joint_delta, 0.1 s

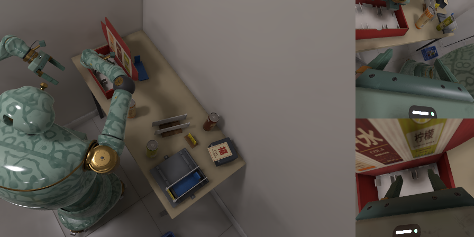R joints 105 -2 -116 67 -138 97 84, 621 -54 102, 45 -38 -81, -65 -76 0, 66. L joints 66 60 -49 117 -88 82 -39, 423 147 214, -3 -78 -63, -89 -26 37, 110. Torso joints 310. Base. Camera -111 -439 1250, 43 -2 -90, 25 -96 14

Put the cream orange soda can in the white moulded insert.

R555538500626500559556500 L484464507461559514483500
